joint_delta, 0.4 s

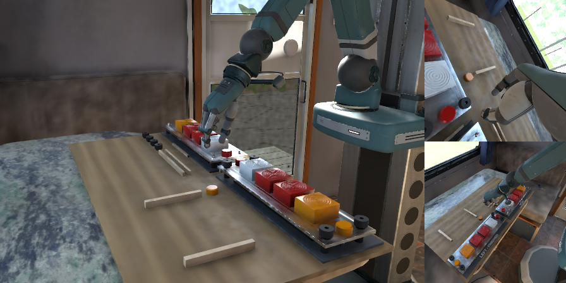R joints -11 16 119 5 -15, 575 105 422, 9 -14 -99, 92 39 3, 20, tips 16 22 125, 15 71 126, 7 43 74. Torso joints 488. Base. Camera 941 862 681, -41 -86 -30, -90 43 0

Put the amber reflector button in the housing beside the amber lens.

R451546445491381501t500500500i500500500m500501499 B500500500
